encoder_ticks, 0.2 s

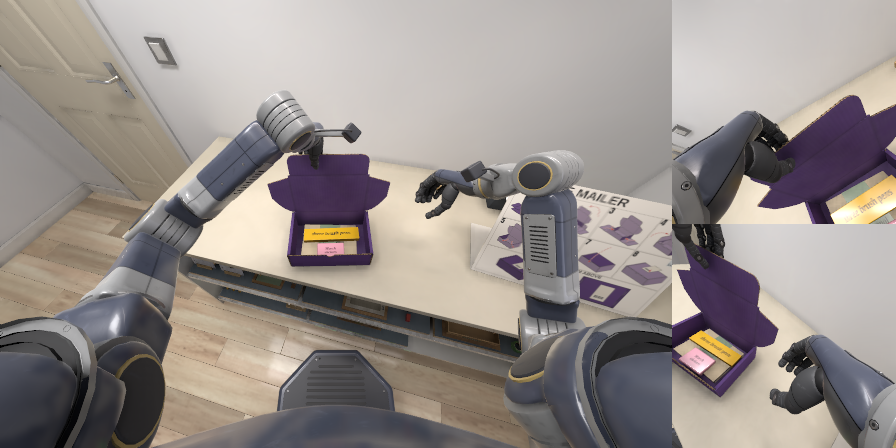R joints 58 45 -47 109 60 -94 15, 472 -224 223, -7 33 -94, 98 20 0, 36, tips 15 21 124, 21 73 126, 4 72 125, -12 73 122, -27 75 109. L joints 19 70 -59 94 30 -92 48, 580 50 278, 17 -1 -99, -98 8 -17, 13, tips 15 -33 125, 21 -59 125, 4 -61 125, -12 -61 122, -28 -63 109. Torso joints 599. Base. Head 0 54. Camera 107 -1 650, 59 0 -81, 0 -100 0
2712,2563,1515,3285,2730,979,2215,36,15,21,124,21,73,126,4,72,125,-12,73,122,-27,75,109,2259,2844,1374,3121,2387,1004,2598,13,15,-33,125,21,-59,125,4,-61,125,-12,-61,122,-28,-63,109,599,0,0,2048,2048,2661

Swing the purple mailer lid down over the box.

2712,2564,1515,3285,2730,979,2215,36,15,21,124,21,73,126,4,72,125,-12,73,122,-27,75,109,2259,2844,1374,3121,2387,1004,2597,4,15,-37,125,21,-54,125,4,-56,125,-12,-56,122,-28,-58,109,599,0,0,2048,2049,2660
